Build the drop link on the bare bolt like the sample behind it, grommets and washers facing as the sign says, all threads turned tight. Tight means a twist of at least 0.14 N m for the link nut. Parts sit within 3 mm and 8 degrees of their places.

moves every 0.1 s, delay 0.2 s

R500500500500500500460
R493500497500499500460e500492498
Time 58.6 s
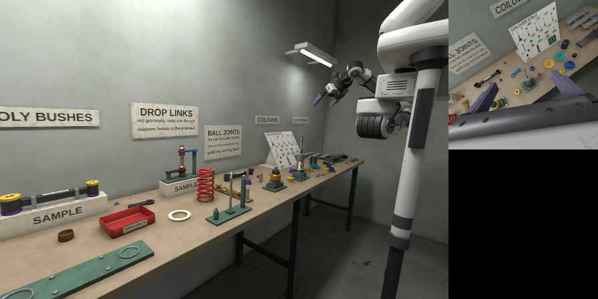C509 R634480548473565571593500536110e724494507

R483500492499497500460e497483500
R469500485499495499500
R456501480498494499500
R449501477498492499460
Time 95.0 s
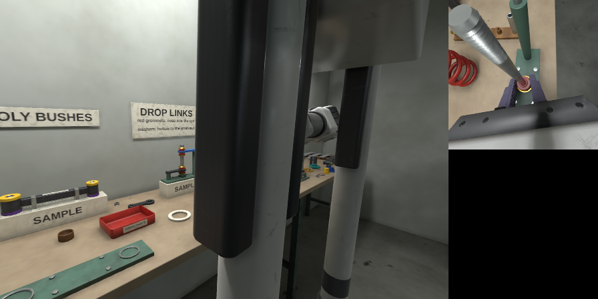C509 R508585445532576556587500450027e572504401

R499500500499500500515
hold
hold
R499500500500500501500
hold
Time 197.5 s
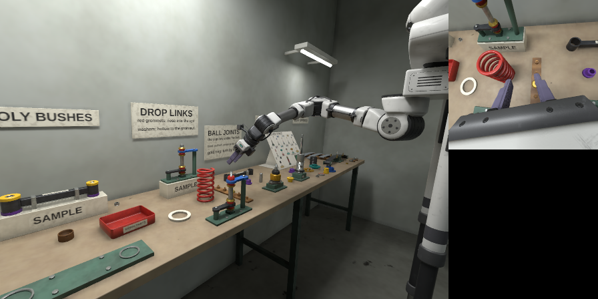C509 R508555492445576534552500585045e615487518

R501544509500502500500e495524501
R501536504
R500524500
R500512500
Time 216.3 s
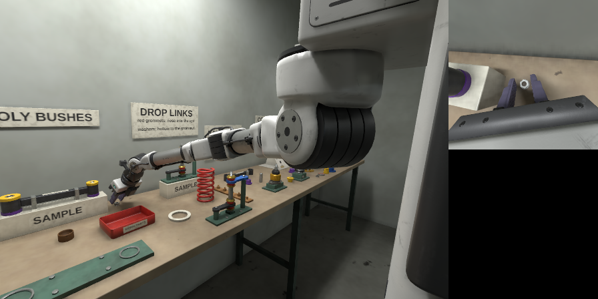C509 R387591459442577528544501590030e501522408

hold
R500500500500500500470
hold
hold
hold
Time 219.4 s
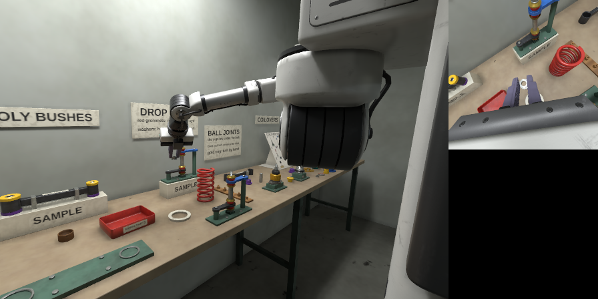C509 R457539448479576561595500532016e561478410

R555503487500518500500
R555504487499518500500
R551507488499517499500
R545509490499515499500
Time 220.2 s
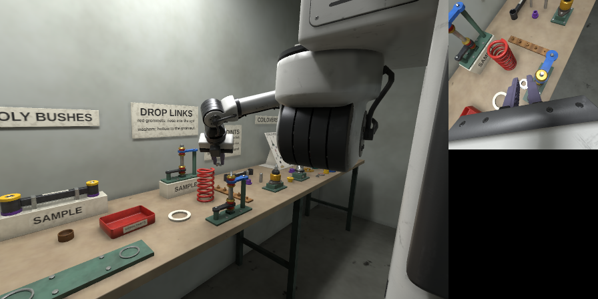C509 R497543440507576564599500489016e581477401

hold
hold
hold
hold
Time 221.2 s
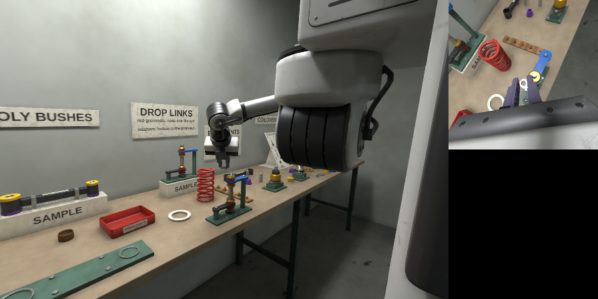C509 R503545442508578562599501487016e588479397

R505504503
R502506501
R501507500
R500507500
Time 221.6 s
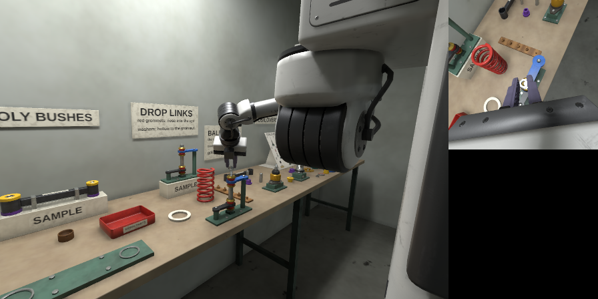C509 R508546445507579561599502487016e591480395

R499507500
R500505500
hold
R500500499
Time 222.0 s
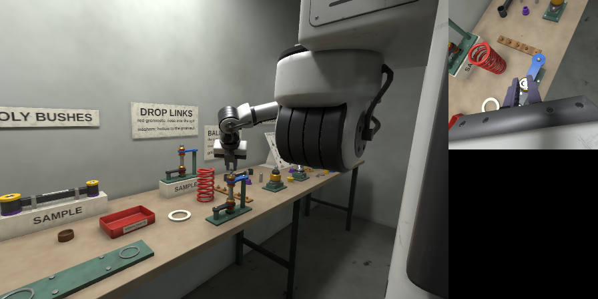C509 R508549445507579561599502487016e591482396

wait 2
R500501499
R500503499
R500505499
R500505499499500500526e500498500
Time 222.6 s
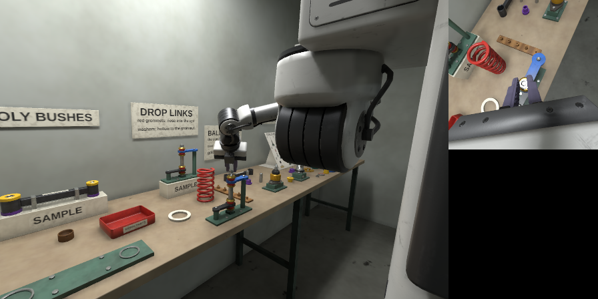C509 R508550445507579561599502487016e591482396

hold
hold
hold
hold
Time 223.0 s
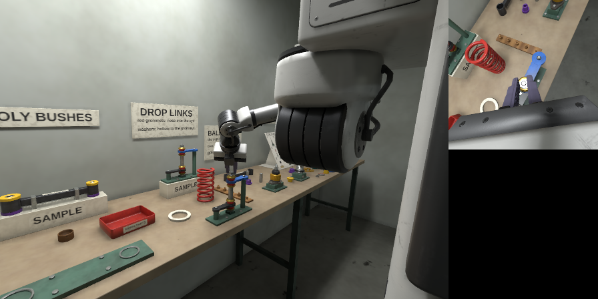C509 R508551445507579561599502487030e591482396

hold
R500500500500499500500
R499500500499494500500
R498500500498487500500
R497500500496478500500
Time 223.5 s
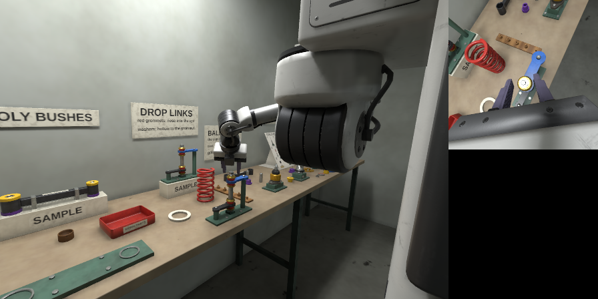C509 R508551444506579561599502489042e592482395

R496500500495471500500
R496500499495468499500
R496500498495467499500
R496500499495467498500
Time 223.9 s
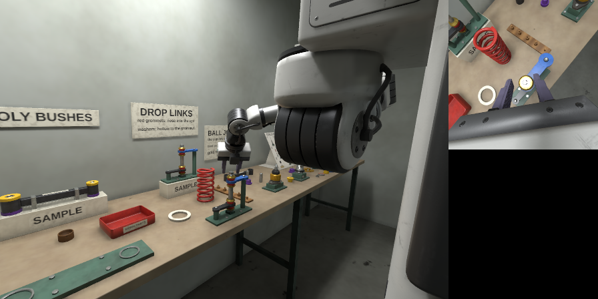C509 R506551444487583555597501522042e600482387

R497500499496467498500
R497500498496467497500
R498500497496467496500
R498500497497467496500
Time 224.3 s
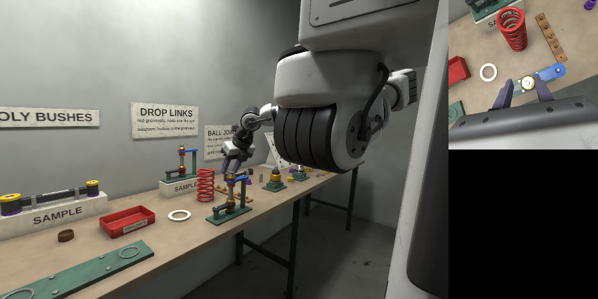C509 R505551444467587538576501565042e604482383

R499501497497467496500
R500501497498467495500
R500500497499467495500
R500500497499467495500
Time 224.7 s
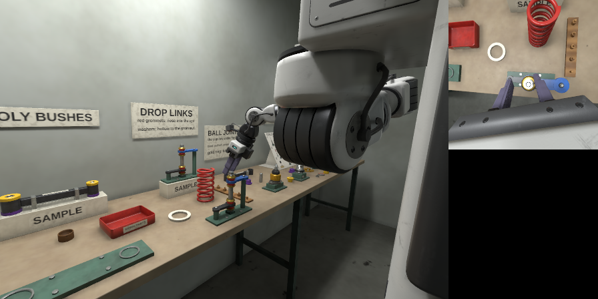C509 R504551443460590519544501590042e604487384

R501501498499467495500
R501501498500467495500
R502500498501468495488
R502500498502468495500
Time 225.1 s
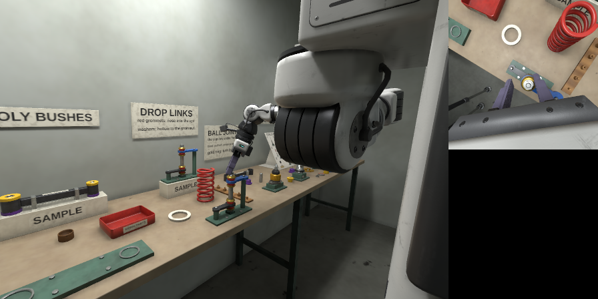C509 R505552441464593496492501600042e599493391

R502501499502467495500
R503501500502467495500
R503501500503468495500
R503500500504468496500
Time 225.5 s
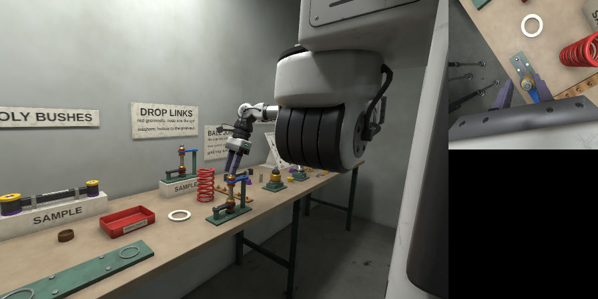C509 R505552441473595485452500588042e594494396

R502500500504468497500
R502501501504468497500
R502501501504467497500
R502501502504467498500
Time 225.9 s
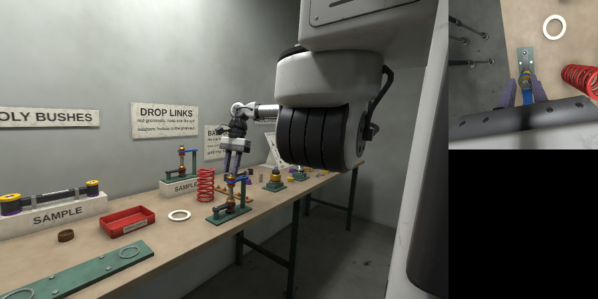C509 R507552441488598481414500551030e588494401

R502500502505468499500
R502500502505468499500
R501500501505468500500
R500501501505468501500
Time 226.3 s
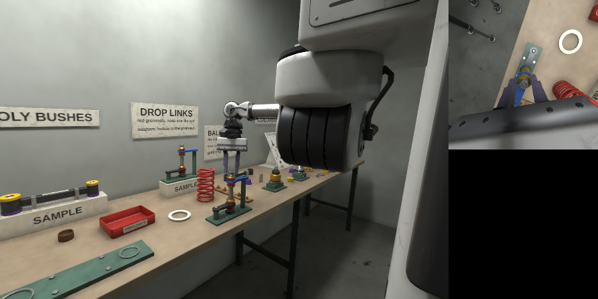C509 R507552441498599484401500512030e585493402

R501501502505467501500
R501501502505467501500
R500501502504468502500
R500501502504470503500
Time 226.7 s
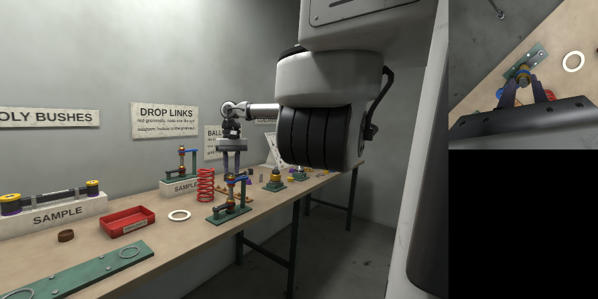C509 R508552442503600493409500460030e586494402

R500501502503473503500
R500500501502480502500
R499500500501487501470
R499500500501493500500
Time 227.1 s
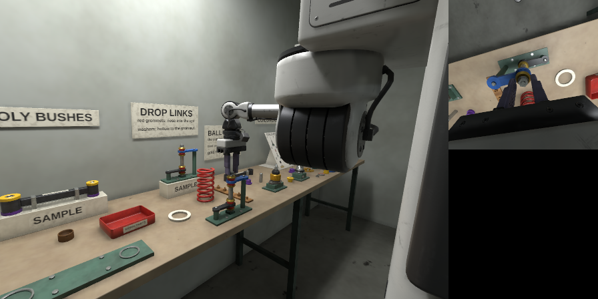C509 R508553443501600499430500429030e587495401

hold
hold
hold
hold
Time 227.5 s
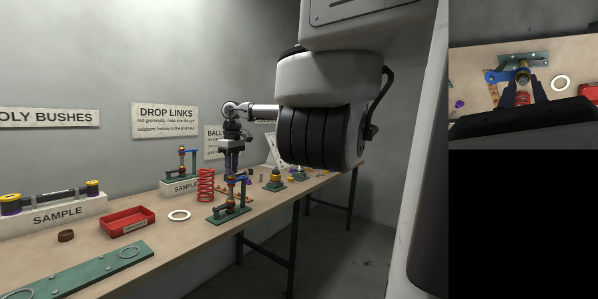C509 R508553443501600501440501420022e588496401

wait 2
R500501499
R500501499500504501500
R500501499500522501500
R500501499500541500500
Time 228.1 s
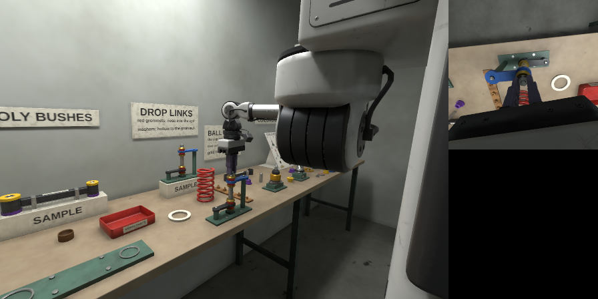C509 R508553443501600501440501420016e588496401

R500501499500551500500
R500501499500553500500
R500501499500554500500
R500501499500554500500
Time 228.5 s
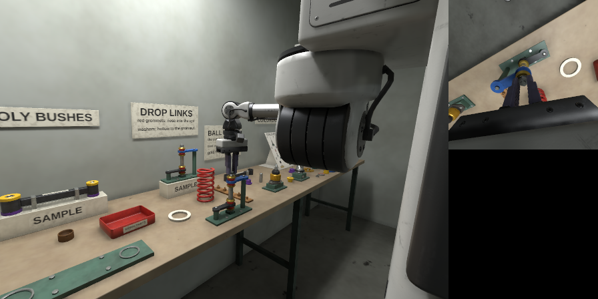C509 R508553443500600501406501467016e588494401

R500501499500553500500
R500501499500553501500
R500501499500554500500
R501501499500554500500
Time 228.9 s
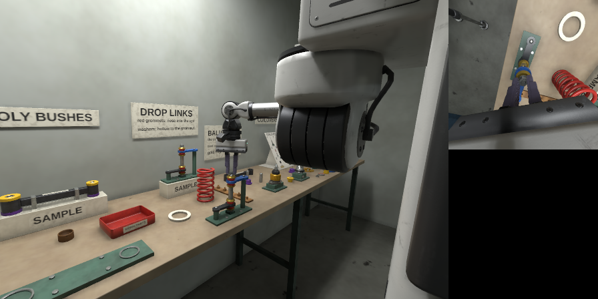C509 R507553443501600500405500533016e587492401

R501501499500553500500
R501501499500553500500
R501501499500554500500
R501501499500554500500
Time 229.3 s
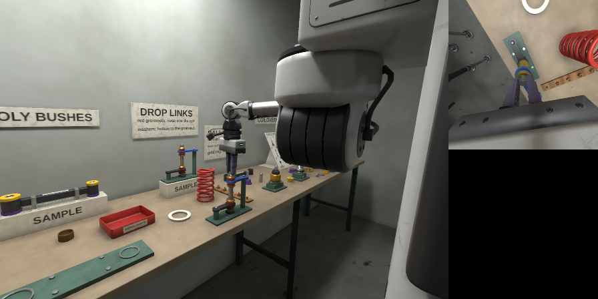C509 R507553443500600500463500593016e587488400

R501501499500554500500
R501501498500554499500e499494499
R501501498500553499500
R501501498500553500500
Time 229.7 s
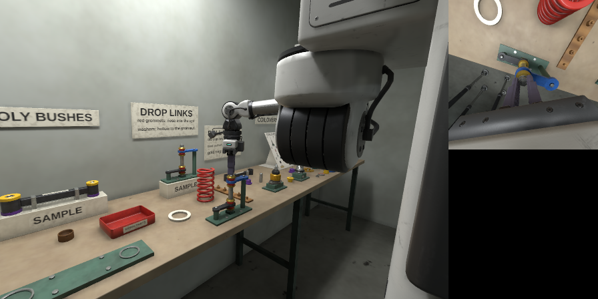C509 R507553443500600500539500592016e587485400

R501502498500553500500
R501502498500554499500
R501502498499554499500
R501502498499554500500
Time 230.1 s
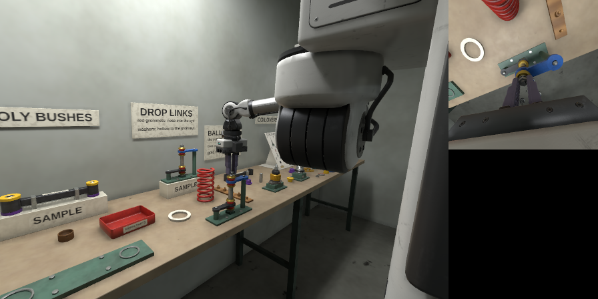C509 R507553444500600501592500540016e586481399

R501502498499553500500
R500502498499553500500e498493499
R500502498500553500500e501504501
R500502498500554500500
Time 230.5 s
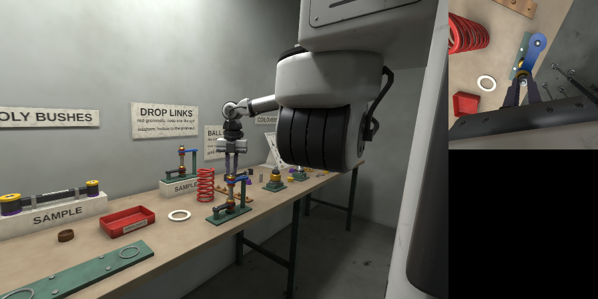C509 R508553444500600501596500473016e585477398

R500502498499554500500
R500502498499550500500e497492499
R500502498499532500500
hold
